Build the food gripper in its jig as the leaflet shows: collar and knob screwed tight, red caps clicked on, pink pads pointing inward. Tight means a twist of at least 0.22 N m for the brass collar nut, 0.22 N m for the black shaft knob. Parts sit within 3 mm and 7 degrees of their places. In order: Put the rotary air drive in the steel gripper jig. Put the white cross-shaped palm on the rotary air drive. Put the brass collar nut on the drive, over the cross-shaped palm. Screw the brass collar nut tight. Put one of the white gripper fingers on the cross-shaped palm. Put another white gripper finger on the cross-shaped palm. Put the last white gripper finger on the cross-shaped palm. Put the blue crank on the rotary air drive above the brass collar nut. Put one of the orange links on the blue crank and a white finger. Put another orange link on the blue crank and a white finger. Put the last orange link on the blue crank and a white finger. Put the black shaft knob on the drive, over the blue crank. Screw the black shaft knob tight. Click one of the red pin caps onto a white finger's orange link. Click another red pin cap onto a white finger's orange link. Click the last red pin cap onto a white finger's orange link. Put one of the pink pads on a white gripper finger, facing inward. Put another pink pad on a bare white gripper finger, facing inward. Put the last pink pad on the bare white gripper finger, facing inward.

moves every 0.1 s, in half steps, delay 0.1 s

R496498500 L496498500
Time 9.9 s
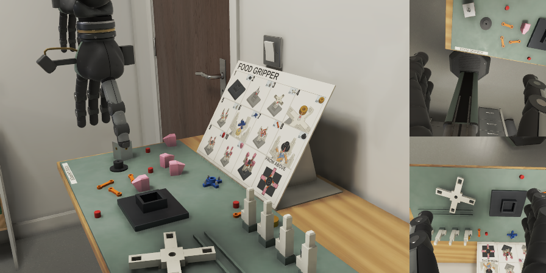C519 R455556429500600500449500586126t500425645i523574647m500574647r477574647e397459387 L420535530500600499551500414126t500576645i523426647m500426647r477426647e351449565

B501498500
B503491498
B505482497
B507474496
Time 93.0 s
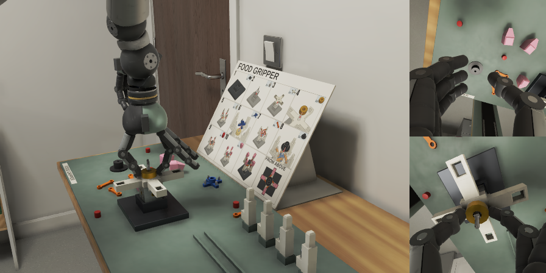C519 R466593469500600500600500509028t500475645i523602630m500521646r477598633e474466416 L451576542500600500565500424028t500524645i523478646m500478646r477479646e383484563

R497498496502602501500t500518494i500493506m500474489r500495504
R497498496500610500500i500494505r500494504
R497498496500616500500i500493505m500474489r500494504e519526489
R496498498500614500500t500517494
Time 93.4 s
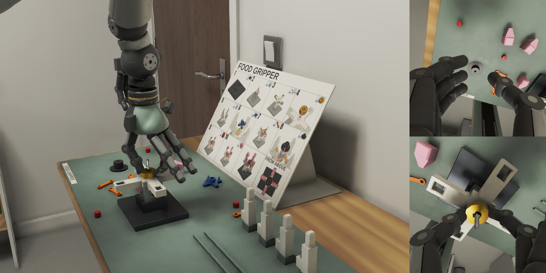C519 R466593469500600500582500442025t500477644i523595636m500520646r477593637e479472413 L451576542500600500565500424028t500524645i523478646m500478646r477479646e383484563

R496496498500610500500t500516494i500496503m500475489r500495503
R496498498500612500500
R498498499502616501500t500515495m500476490r500495503e519530489
R498498499502612501500m500477491r500496502
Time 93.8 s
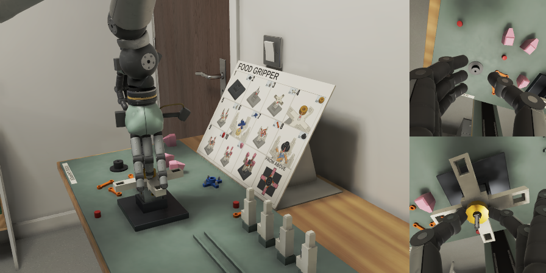C519 R466593469500600500508500400025t500477644i523587642m500520646r477587641e483478410 L450576542500600500565500424028t500524645i523478646m500478646r477479646e383484563

R498498499500614500500t500514495
R498498499500612500500r500498501e511526494
R498498499500614500500r500497501
R496498498500614500500
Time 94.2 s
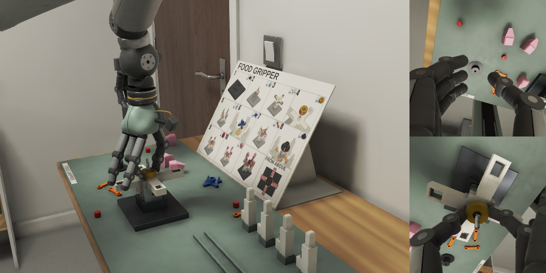C519 R466593469500600500430500428026t500477644i523589640m500520646r477583643e486484408 L451576542500600500565500424028t500524645i523478646m500478646r477479646e383484563

R498498499500616500500e509524495
R498498499502612501500m500478491r500497501
R498498499500612500500
R499498497500614500500
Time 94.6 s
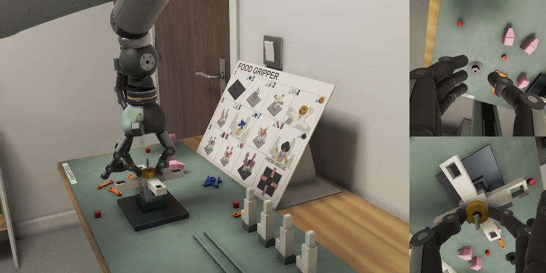C519 R466593469500600501400500507026t500477644i523589640m500520646r477580644e488490407 L451576542500600500565500424028t500524645i523478646m500478646r477479646e383484563

R499498497500614500500e503504499
R499498497502614501500e497492501
R498498499502610501500
R499496497500590500500e500498500
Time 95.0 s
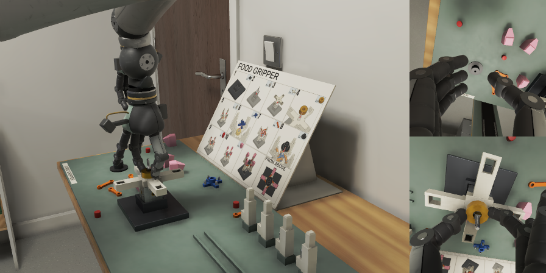C519 R466594469500600500440500580026t500477644i523589640m500520646r477578645e489492406 L451576542500600500565500424028t500524645i523478646m500478646r477479646e383484563

R501496498500566500500e495486506
R500498500500536500500
hold
hold
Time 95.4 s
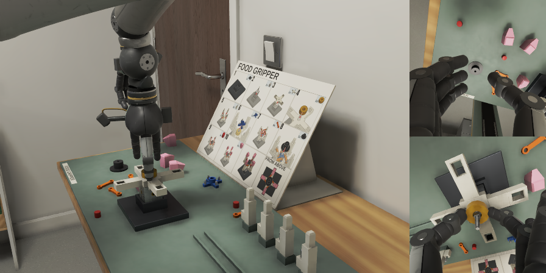C519 R466594469500600500487500599026t500477644i523589640m500520646r477578645e489491407 L451576542500600500565500424028t500524645i523478646m500478646r477479646e383484563

hold
R499498497502502501500t500507498m500489497
R499496497502506501500t500500501m500499500
R499496497500502500500t500499500m500501500
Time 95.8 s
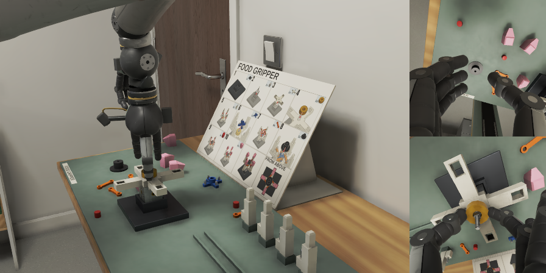C519 R466593469500600500489500599026t500476644i523589640m500520646r477578645e489491406 L451576542500600500565500424028t500524645i523478646m500478646r477479646e383484563

R499496497500492500500
R499494497500472500500t500500499m500501499
R498494495500448500500t500499499
R498494495501420498500t500496500i500501499m500505500r500502499e495480502
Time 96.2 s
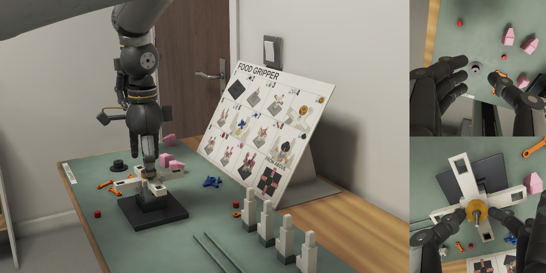C519 R466593469500600500475500597030t500474645i523589640m500522646r477578645e489491406 L451576542500600500565500424028t500524645i523478646m500478646r477479646e383484563

R499496497501398498500t500494500i500507495m500507500r500512494
R499496497500390500500t500494500i500509493r500514492e490474506
R497498496500388500500t500497500i500508494r500514492
R499498497500388500500r500513491e487472509
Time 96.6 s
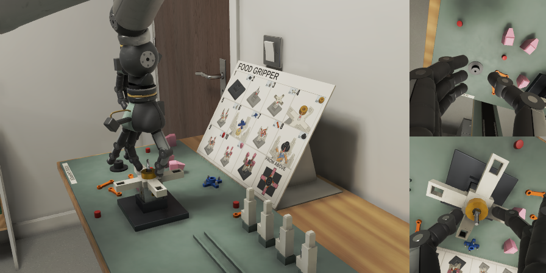C519 R466592469500600500415500553041t500469645i523593637m500528646r477589639e487486407 L450576542500600500565500424028t500524645i523478646m500478646r477479646e383484564

R499500497500384500500t500501500i500504497r500510492
R499498497500386500500i500510492r500508493
R499498497500388500500r500505496e484472510
R500498496501388498500
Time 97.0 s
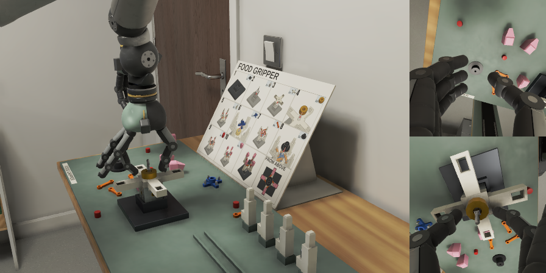C519 R466592469499600500405500469042t500469645i523598634m500529646r477600631e484480409 L451576542500600500565500424028t500524645i523478646m500478646r477479646e383484563

R499498497501386498500
R499500497500388500500e482474514
R500500496500386500500
R499498497500386500500
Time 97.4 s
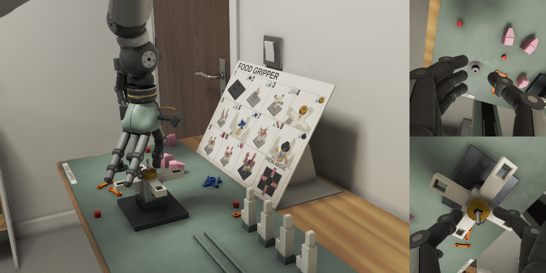C519 R466592469500600500462500407042t500469645i523601630m500529646r477602629e480473411 L451576542500600500565500424028t500524645i523478646m500478646r477479646e383484563

R497498496500388500500e478476514
R499498497502386501500e484482510
R499498497500386500500e494494504
R499498497500386500500e499500502
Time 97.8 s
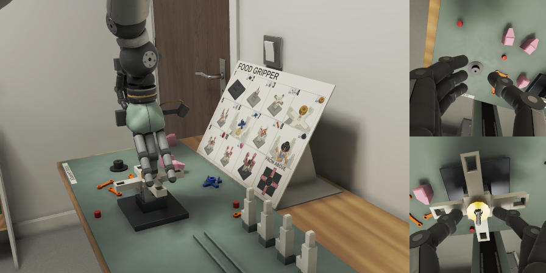C519 R466592469500600500546500411042t500469645i523601630m500529646r477602629e476468414 L450576542500600500565500424028t500524645i523478646m500478646r477479646e383484563

R499500497500386500500e498500504
R499502497502386501500e504506500
R499504497500392500500t500501500i500501499m500499500e504506502
R499504497501410498500t500505500m500496500
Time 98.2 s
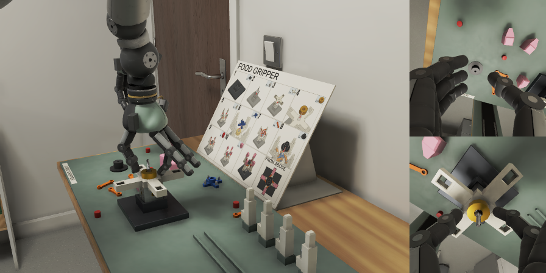C519 R466593469499600500597501476042t500469645i523602630m500529646r477602629e476468414 L451576542500600500565500424028t500524645i523478646m500478646r477479646e383484563

R501502498500436500500t500508500m500492500
R499502497500462500500t500510500m500490500
R499500497500484500500t500507498i500500499m500489497r500499501
R500498496500498500500t500518494i500498502m500473489r500496503
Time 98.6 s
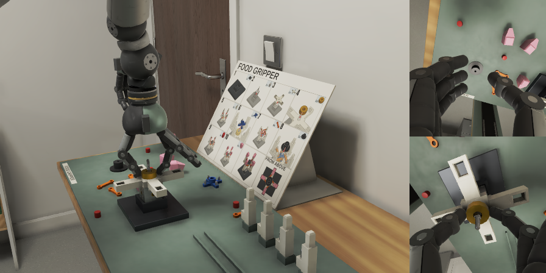C519 R466593469500600500598500518029t500476645i523601631m500522646r477602629e474467416 L450576542500600500565500424028t500524645i523478646m500478646r477479646e383484563

R500498496502508501500t500528487i500496504m500459477r500494505
R499498497502528501500t500531485i500494504m500457474r500494505
R499498497500552500500t500532484i500494505m500457473r500494505
R499498497500580500500i500493505m500457474r500494505
